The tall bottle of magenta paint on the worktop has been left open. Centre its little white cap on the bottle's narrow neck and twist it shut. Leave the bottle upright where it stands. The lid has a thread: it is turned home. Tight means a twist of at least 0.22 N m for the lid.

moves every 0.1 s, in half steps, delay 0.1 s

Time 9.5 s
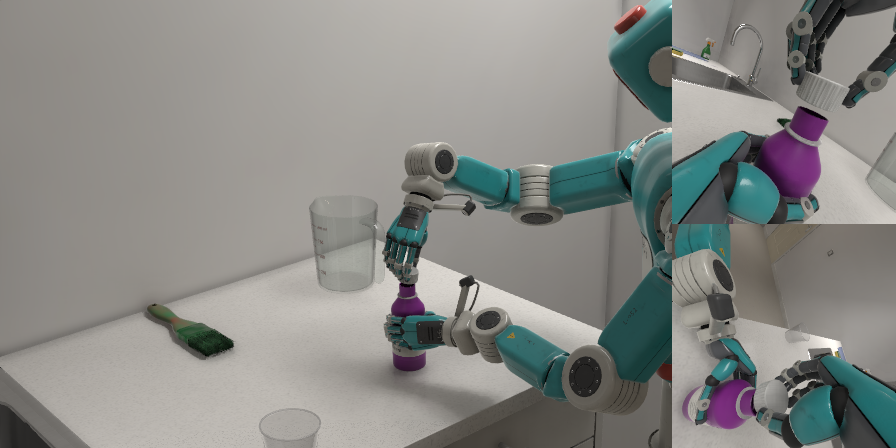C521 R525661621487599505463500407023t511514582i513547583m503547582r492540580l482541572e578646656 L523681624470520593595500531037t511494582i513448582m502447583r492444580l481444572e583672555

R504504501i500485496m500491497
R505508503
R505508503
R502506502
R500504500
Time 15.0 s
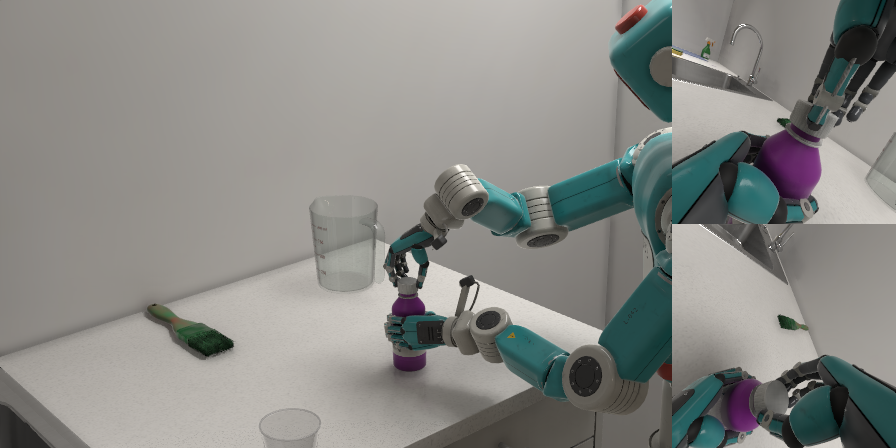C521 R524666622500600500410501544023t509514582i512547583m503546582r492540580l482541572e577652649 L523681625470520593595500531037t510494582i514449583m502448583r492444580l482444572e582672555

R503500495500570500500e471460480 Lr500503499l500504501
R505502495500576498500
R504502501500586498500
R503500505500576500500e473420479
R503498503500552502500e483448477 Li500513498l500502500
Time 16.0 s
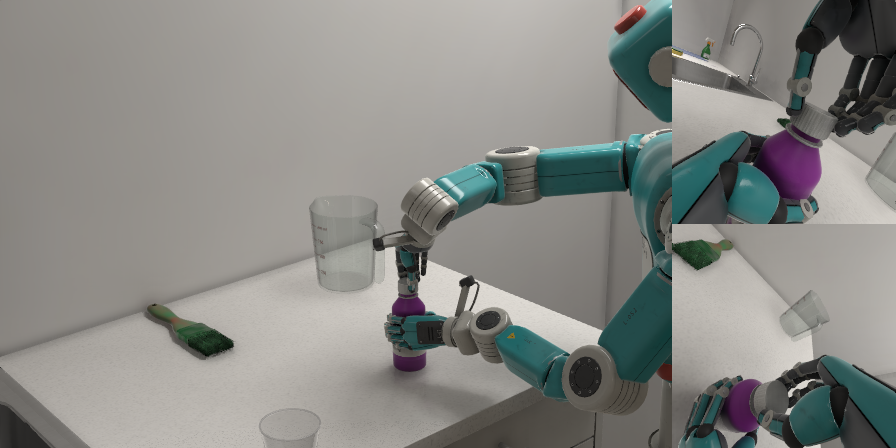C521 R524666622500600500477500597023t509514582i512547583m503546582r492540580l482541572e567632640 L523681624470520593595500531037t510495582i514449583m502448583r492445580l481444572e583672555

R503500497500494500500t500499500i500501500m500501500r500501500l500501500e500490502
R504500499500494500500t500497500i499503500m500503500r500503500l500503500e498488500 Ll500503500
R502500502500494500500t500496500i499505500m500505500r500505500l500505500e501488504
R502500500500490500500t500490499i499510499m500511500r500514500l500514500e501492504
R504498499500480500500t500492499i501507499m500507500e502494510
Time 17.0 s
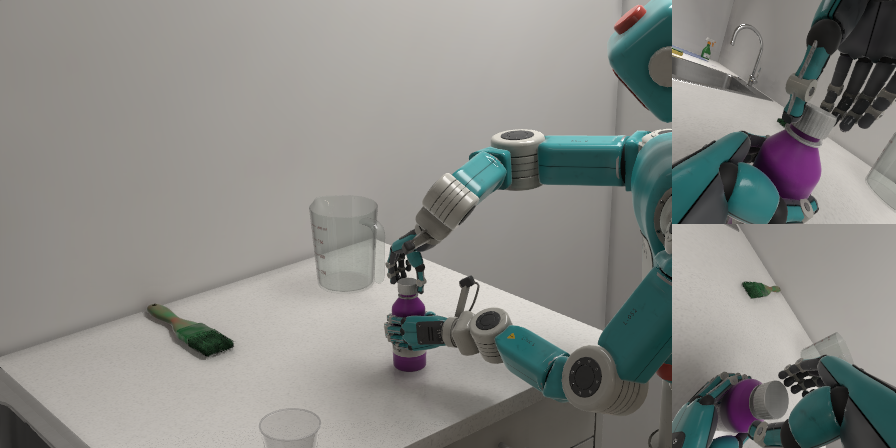C521 R524666622501600500428500569042t510504582i513557583m503556583r492556580l482557572e570629649 L523681624470520593595500531037t510495582i514449583m502448583r492445580l481444572e583672555

R503500497500400500500
R503500497500400500500
R503498497500400500500
R503498497500400500500
R503498497500400500500
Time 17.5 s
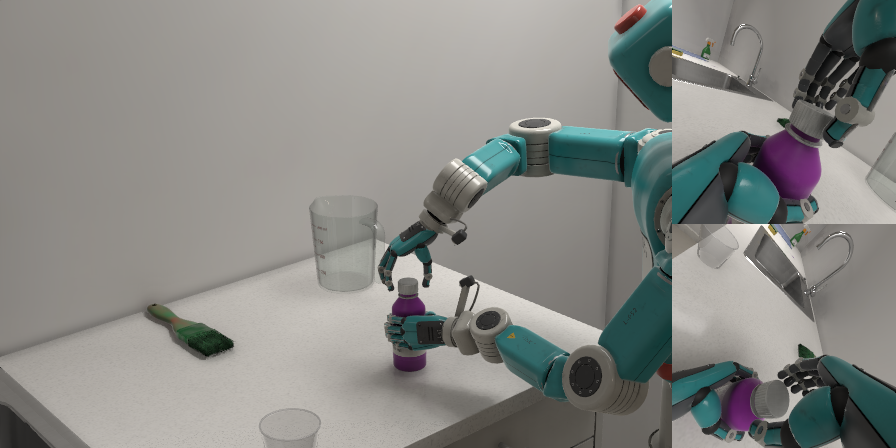C521 R524666622501600501401501484041t510505582i514556583m503556583r492556580l482558572e578628663 L523681624470520593595500531037t510495582i514449583m502448583r492445580l481444572e583672555

R503498497500400500500
R502498498500400500500
R502498498500404500500
R503498495498426502500
R505498495498452502500
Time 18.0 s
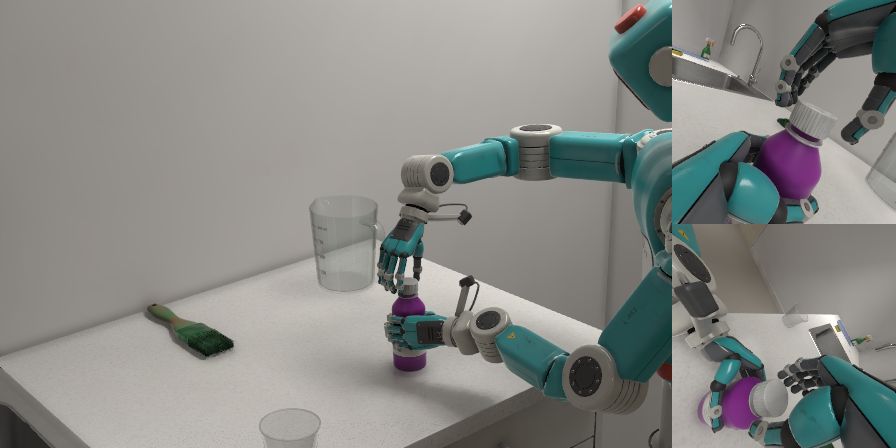C521 R524666622501600501449501414041t510505582i514556583m503556583r492556580l482558572e579630663 L523681624470520593595500531037t510495582i514449583m502448583r492445580l481444572e583672555

R505498497500476500500
hold
hold
Rt500505500i500495500m500495500r500495500l500495500
hold
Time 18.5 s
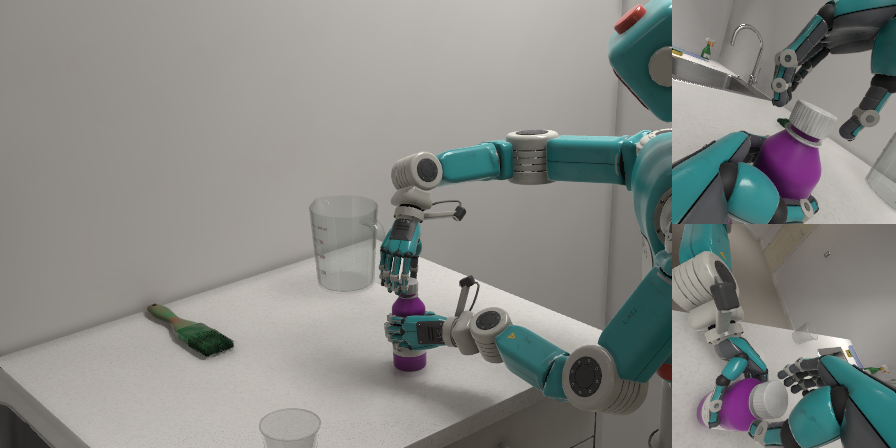C521 R524666622500600500463500407041t510505582i514556583m503556583r492556580l482558572e577631661 L523681624470520593595500531037t510495582i514449583m502448583r492445580l481444572e583672555

Rt500505500i500495500m500495500r500495500 Lt502477496l500504501
Rt500505500i500495500m500495500r500495500l500496500
Rt500504500i500495500m500495500r500495500l500496500
Rt500504500i500495500m500495500r500494500l500496500
Rt500499500i500494500m500495500r500494500l500496500 Lt500477496r501503500l501502500
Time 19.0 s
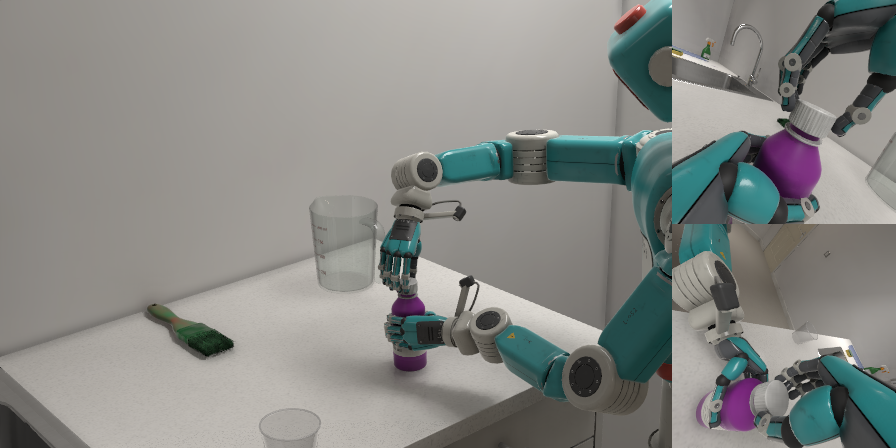C521 R524666622500600500463500407027t510512582i514548583m503548583r492548581l482550572e577631661 L523681624470520593595500531036t511494582i514449583m502448583r492445580l481445572e583672555

Rt500501500i500498500m500499500r500495500l500494500
Rt501513497i500494498m500498499
Rt502525492i499490496m500496498
R503500497500502500500t503530489i499485495m500493498
R503500497500514500500t502527490m500492497
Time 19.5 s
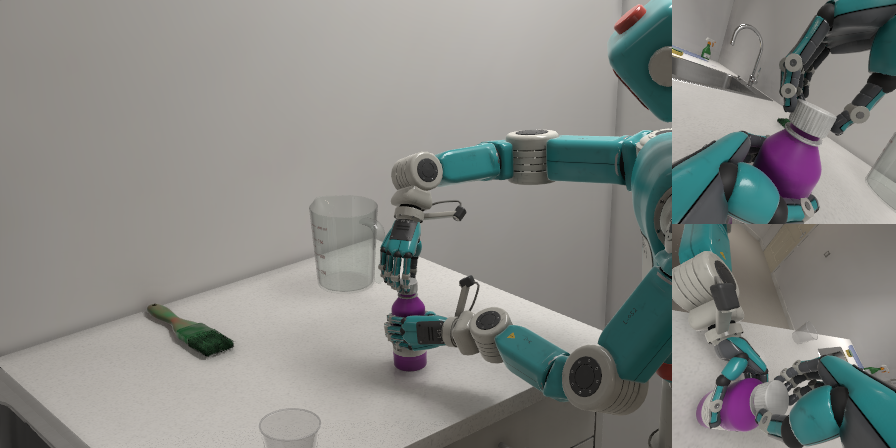C521 R524666622500600500463500407024t511514582i514547583m502547583r492542581l482544572e577631661 L523681624470520593595500531036t511494582i514449583m502448583r492445580l482444572e583672555

R503500497500530500500t502526490i500483495m501490497r500498500l500498500e508490510
R502500500502560502500
R502500500502586500500r500499500
R503500497500598500500
R503500495498600500500
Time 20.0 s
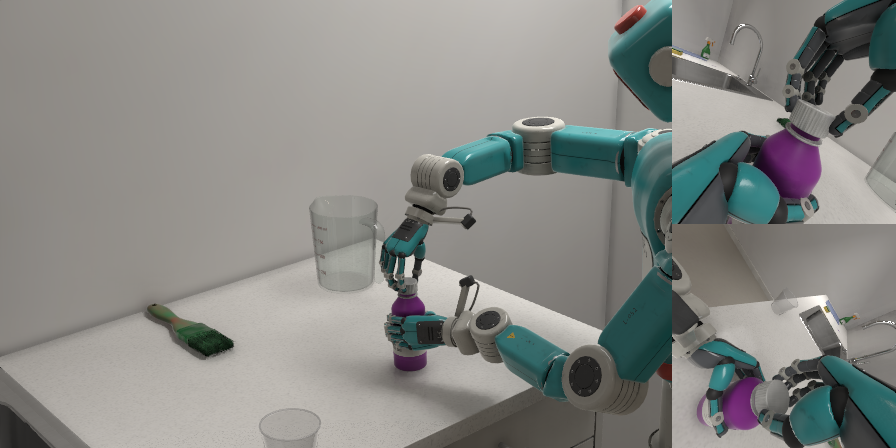C521 R524666622501600501423501437023t508515582i516546583m503548583r492541581l482542572e580628665 L523681625470520593595500531036t511494582i514449583m502448583r492445580l482444572e583672555

R502500498498602500500t506526489
R500500498500602500500
R500500498500602500500
R502500498500602502500e465498452
R502500500500602502500
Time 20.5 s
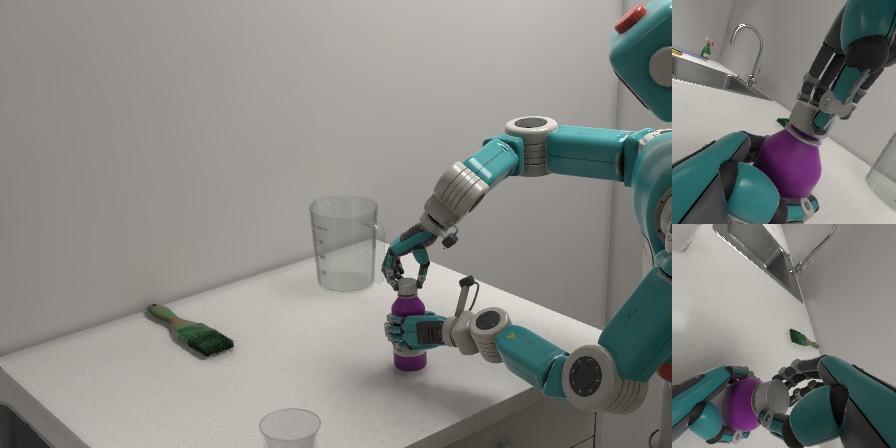C521 R524666622501600500403501524022t509515582i516546583m503548583r492541581l482542572e576627661 L523681625470520593595500531036t511494582i514449583m502448583r492445580l482444572e583672555

R502500500500600500500t506526489i497483494m500489496
R504500499500590500500
R504500499500576500500
R504500499500562500500e485500458 Lt500477496i500513497r500503500l500504501
R504500499500548500500t510527489e488488466
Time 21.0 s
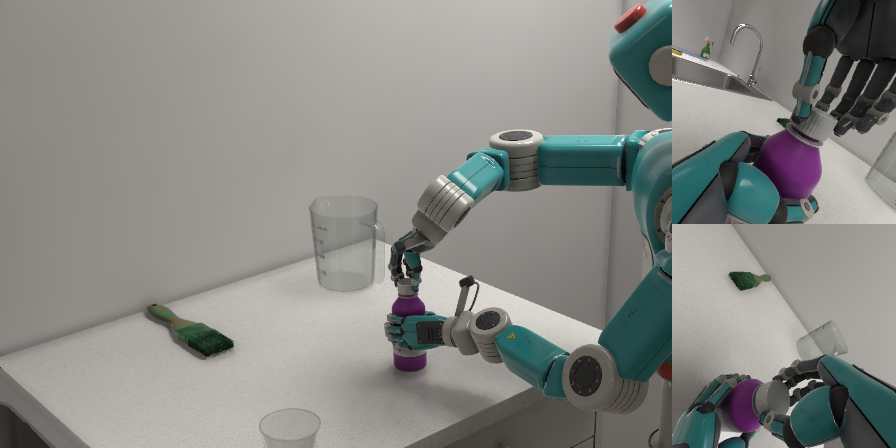C521 R524666622501600499450501587022t507515581i516546583m503548583r492541581l482542572e569628647 L523681624470520593595500531036t510494581i514449583m502448583r492445580l482444572e583672555

R504498501500532500500
R504498501500520500500t513527488r500499499e494492483 Li499511498l500503500
hold
Rt514528488
R504500499500502500500
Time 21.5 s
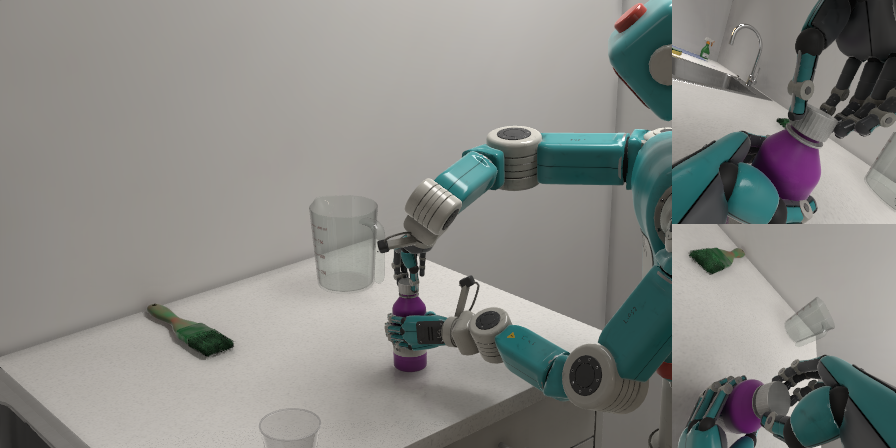C521 R524666622500600499469501595022t506515581i516545583m504548583r492541580l482542572e567626642 L523681624470520593595500530035t509494581i514450582m503449583r492445580l482444572e583672555

Rt515528487m499489496 Lt503477497l499505501
hold
R504500501500510500500
R504500501500516500500e497496488
hold
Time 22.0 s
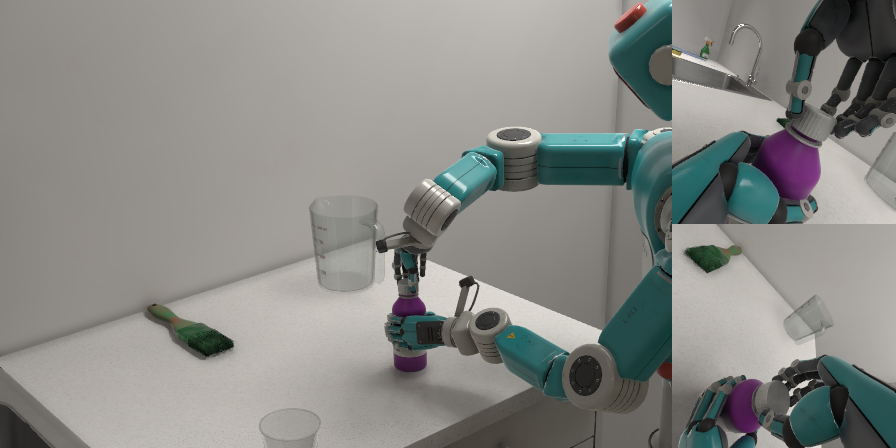C521 R524666622500600499473501596022t508514582i516545583m502547583r492541580l482542572e567626641 L523681624470520593595500530035t509494581i514450582m503449583r492446580l481444572e583672555

hold
hold
R504498501500496500500t511522492i497486495m500493497 Lt502482498i500508499m500505499l500502500
R504498501500488500500t504508499i498496499m500497499 Lt501494500i500503500m500502500r500501500l500501500
R504500499502484500500t500499500i500501500m500501500r500501500l500501500 Lt500501500i500499500m500499500r500499500l500499500
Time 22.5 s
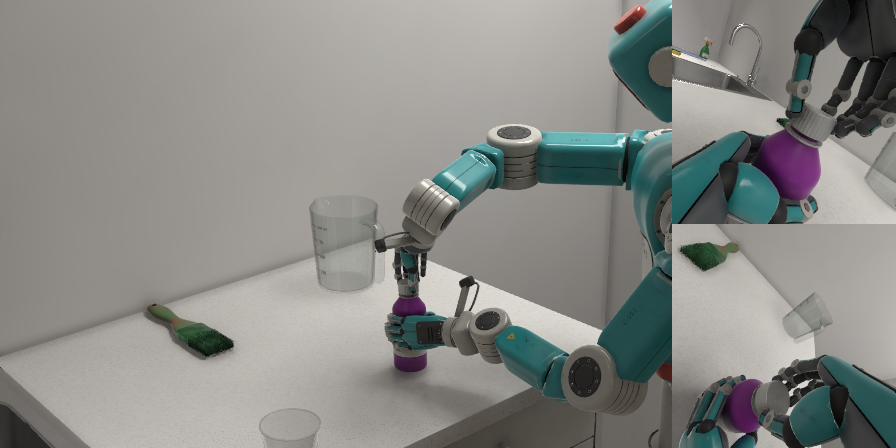C521 R524666622501600499473501596022t508514582i516545583m502547582r492541580l482542572e567625641 L523681624470520593595500530035t510494581i514450583m502449583r492446580l482444572e582672555

R504498499502484500500t500497500i501503500m500503500r500504500l500504500 Lt500503500i500497500m500497500r500496500l500499500
R504494499500490500500t501496499i501505500m500505500r500506500l500506500 Lt500505500i500495500m500495500r500494500l499496500
R502490502t502484499i500517499m500516500r500516501l500519499 Lt500514499i500482499m500481499r500487500l499490497
R502482500t502484500i498517500r500520501l500519498 Lm500483499l500490496
R502472500500498502500t502489500i498512500e500480500 Lt500508499i500489499m500488499r500492500l500492496
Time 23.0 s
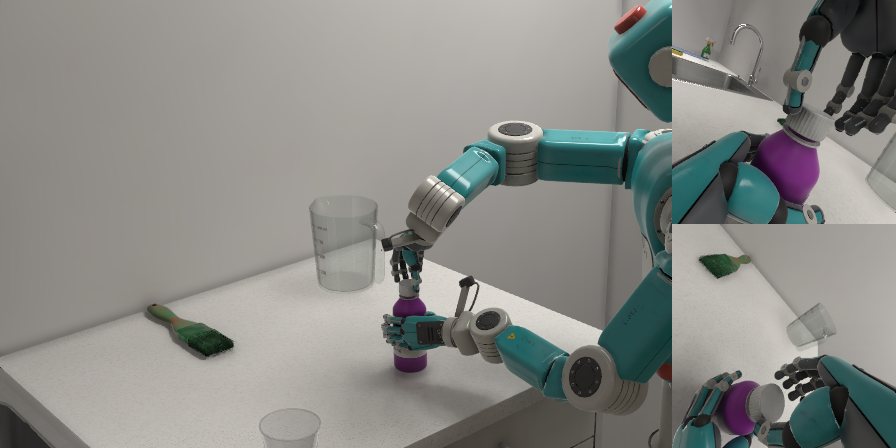C521 R524665622501600500464501593044t508504582i517556583m502557583r492551581l482554573e567624643 L523681624470520593595500531058t509505582i514437583m502437583r492436581l481436570e583672555

R504466501500488502500t502497500i498504500r500509499l500506498e503468503 L503498495t501501500i500497499m500497500r500496500
R505462503500478500500t501501500e506466511 L505496493
R503460505500470500500 L508494488l500499499
R502460508500464500500i499499500 L509494484
R502462510500462502500 L509490477t500499500
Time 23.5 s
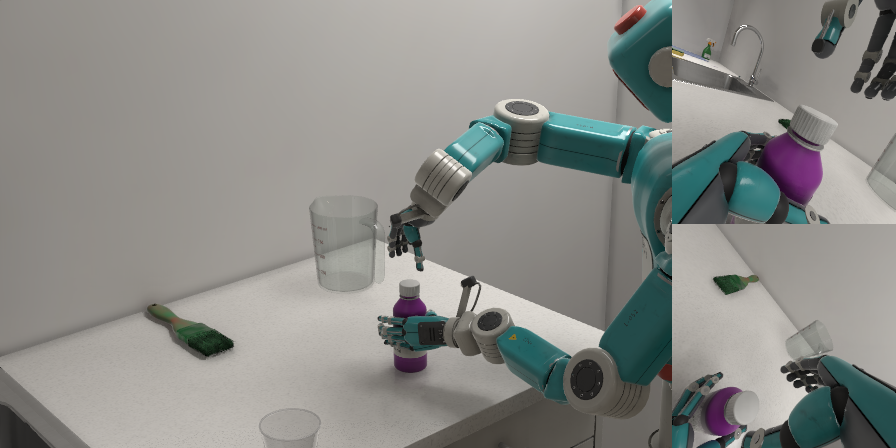C521 R524656623500600500448500585057t510497582i515564583m502564583r492564580l482564570e569617646 L524680623470520593595500531064t510509581i514431582m502430583r492430581l481432568e583673553

R503464512500462502500 L512486469
R502472510502472500500 L515478458
R503482505502482500500 L518472449
R502492502 L518466449
L516464453
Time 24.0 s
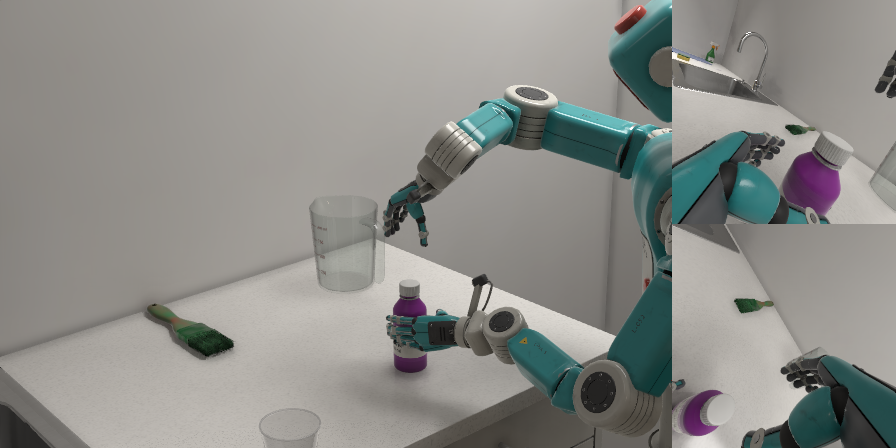C521 R524649626500600501428499569057t510498582i514564583m502564582r492564580l482564570e573613653 L527675612470520593595500531064t510508581i514431582m502430583r492430581l482433568e583672543

L513468464
L511476475e492484471
L508486488
hold
L502498500
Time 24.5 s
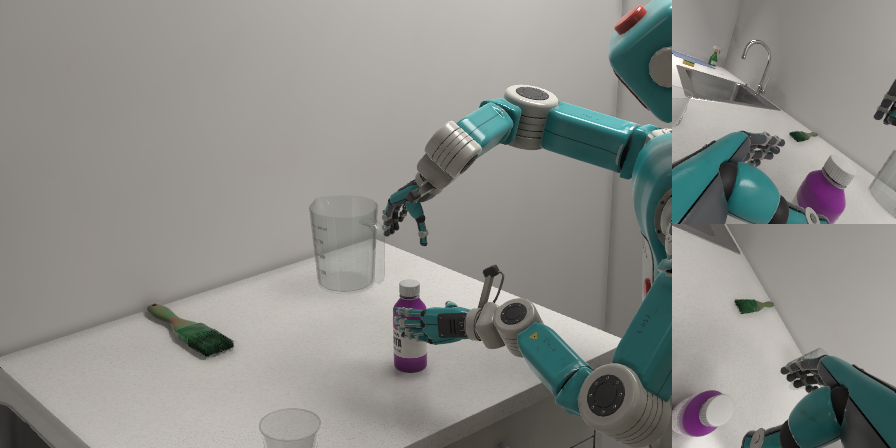C521 R524649626500600501428499569057t510498582i514564583m502564582r492564580l482564570e573613653 L529669606470520593595500531064t510508581i514431582m502430583r492430581l482432568e583669533

hold
hold
hold
R504500501 L502500502
hold
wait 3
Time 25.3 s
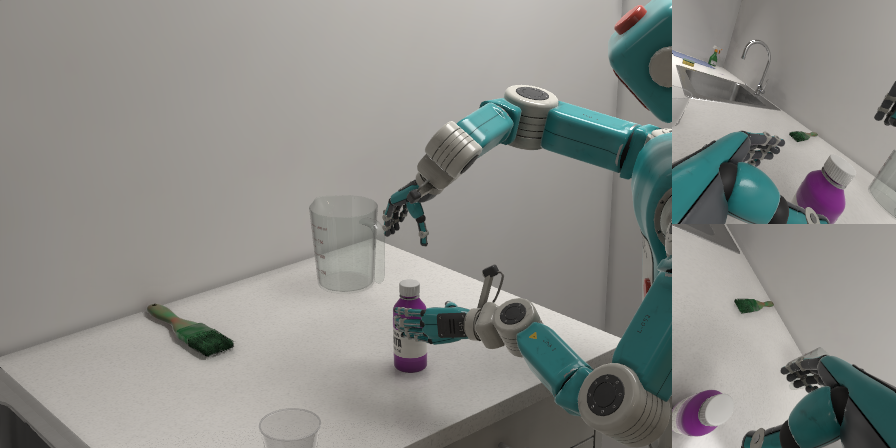C521 R524649626500600501428499569057t510498582i514564583m502564583r492564580l482564570e573613653 L529669606470520593595500531064t510508581i514431582m502430583r492430581l482432568e583669533

hold
hold
hold
hold
hold
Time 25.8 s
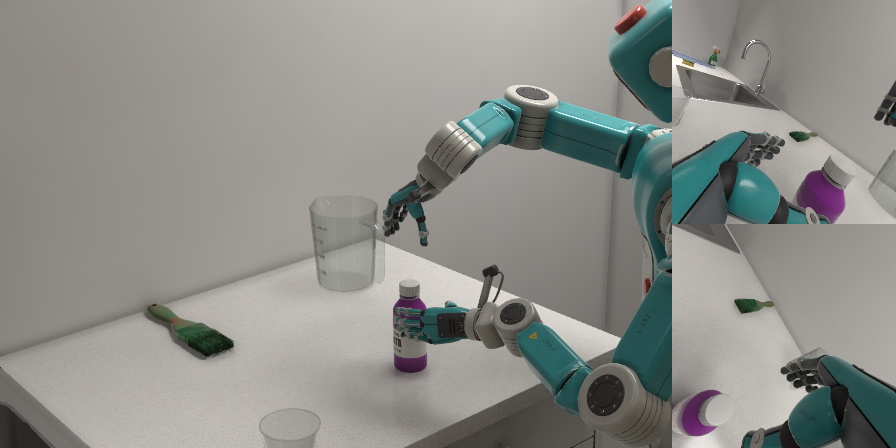C521 R524649626500600501428499569057t510498582i514564583m502564582r492564580l482564570e573613653 L529669606470520593595500531064t510508581i514431582m502430583r492430581l482432568e583669533

hold
hold
hold
hold
hold
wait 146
done
